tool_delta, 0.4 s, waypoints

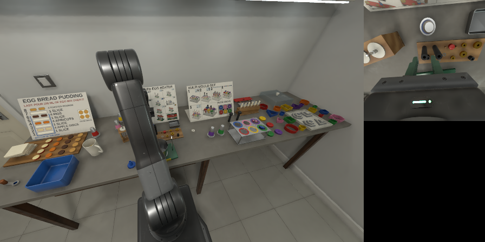R -236 565 633, 0 100 0, 96 0 27, 34. Base. Camera 685, 0 65 76, 100 0 0

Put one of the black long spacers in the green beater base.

R500499532500500500500 B500500500
